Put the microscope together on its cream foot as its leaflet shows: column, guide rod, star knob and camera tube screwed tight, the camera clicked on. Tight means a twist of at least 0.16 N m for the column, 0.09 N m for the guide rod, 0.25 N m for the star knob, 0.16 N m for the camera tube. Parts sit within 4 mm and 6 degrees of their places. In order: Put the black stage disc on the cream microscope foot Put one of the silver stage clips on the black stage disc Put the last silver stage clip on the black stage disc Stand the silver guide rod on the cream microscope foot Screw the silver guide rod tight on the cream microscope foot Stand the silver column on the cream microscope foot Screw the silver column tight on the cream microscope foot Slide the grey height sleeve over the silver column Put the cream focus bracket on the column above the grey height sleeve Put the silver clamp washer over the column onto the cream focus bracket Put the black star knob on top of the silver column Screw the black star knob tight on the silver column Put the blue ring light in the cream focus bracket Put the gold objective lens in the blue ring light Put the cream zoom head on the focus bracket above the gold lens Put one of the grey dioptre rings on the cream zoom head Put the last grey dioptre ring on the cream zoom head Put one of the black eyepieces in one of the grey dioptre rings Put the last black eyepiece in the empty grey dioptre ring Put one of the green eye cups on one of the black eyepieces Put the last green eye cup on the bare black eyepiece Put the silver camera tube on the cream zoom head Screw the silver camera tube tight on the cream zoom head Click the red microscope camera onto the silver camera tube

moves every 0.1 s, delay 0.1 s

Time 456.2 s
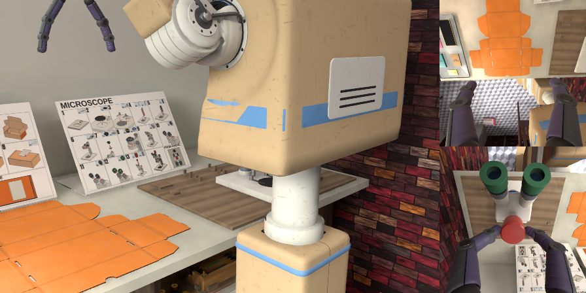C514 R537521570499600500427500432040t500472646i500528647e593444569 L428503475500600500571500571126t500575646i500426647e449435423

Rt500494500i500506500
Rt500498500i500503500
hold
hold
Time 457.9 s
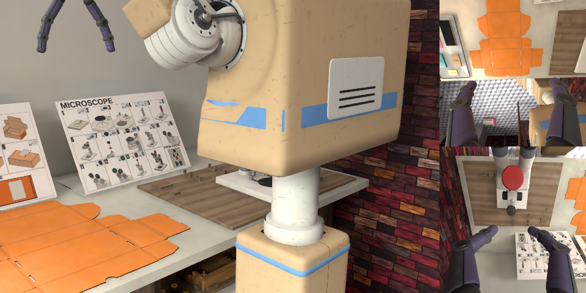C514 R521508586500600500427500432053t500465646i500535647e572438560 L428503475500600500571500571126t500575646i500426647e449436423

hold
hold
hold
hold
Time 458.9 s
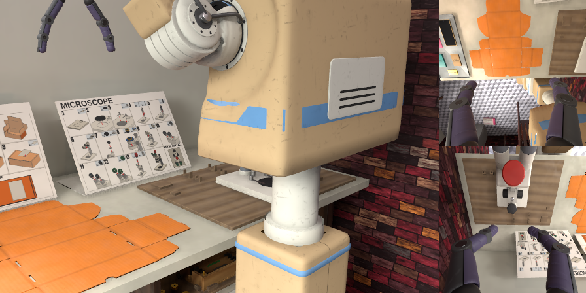C514 R520508587500600501427500432053t500465646i500535647e571438559 L428503475500600500571500571126t500575646i500426647e449436423

done
